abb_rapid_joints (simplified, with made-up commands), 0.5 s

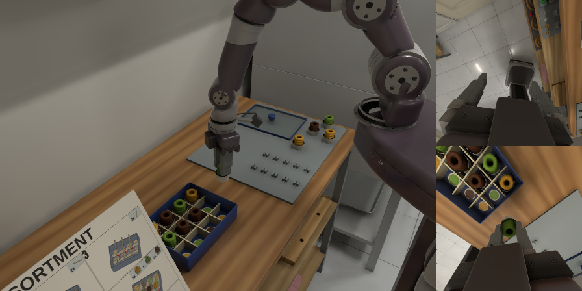R joints 37 33 35 94 -2 17 -36, 348 -410 117, 0 -1 -100, 0 -100 1, 30. L joints 7 24 9 111 0 36 -6, 426 231 267, 0 0 -100, 0 -100 0, 94. Torso joints 808. Base. Camera 682 311 727, -34 -76 -56, -91 40 0
T_ROB_R: MoveAbsJ [37.3,33.5,35.0,94.5,-1.5,16.6,-35.8], v10, fine, tool0;
T_ROB_R: g_MoveTo 29.7;
T_ROB_L: MoveAbsJ [6.6,24.0,9.2,111.1,-0.2,35.7,-6.5], v10, fine, tool0;
T_ROB_L: g_MoveTo 94.0;
Set_torso [808.5];
Set_base [0.0,0.0,0.0];

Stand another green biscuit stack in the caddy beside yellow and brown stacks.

T_ROB_R: MoveAbsJ [28.5,40.3,32.3,86.6,-0.3,20.2,-44.9], v150, fine, tool0;
T_ROB_R: g_MoveTo 24.0;
T_ROB_L: MoveAbsJ [6.7,23.9,9.2,111.2,-0.1,35.7,-6.6], v10, fine, tool0;
Set_base [0.1,0.1,0.0];
